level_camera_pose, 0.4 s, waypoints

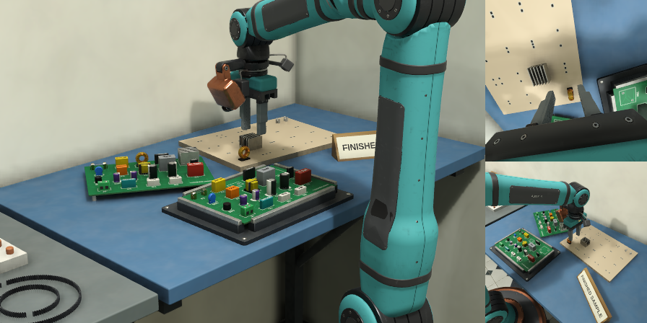R 18 518 1741, 0 100 0, 63 0 -77, 44. Base. Camera 601, 0 33 95, 100 1 0
R504630685500600500563500423044 B500500500

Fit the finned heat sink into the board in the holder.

R503635701500600499561500421044
